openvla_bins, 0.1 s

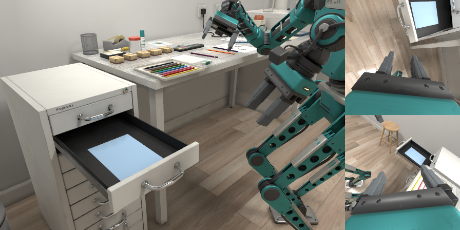R 167 -274 963, -34 81 -49, -90 -42 -8, 94. L 197 -7 597, -49 71 51, -22 -67 71, 47. Camera 1041, -2 -90 -43

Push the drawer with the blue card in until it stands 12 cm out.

128 128 128 128 128 128 255 118 141 137 131 130 135 18
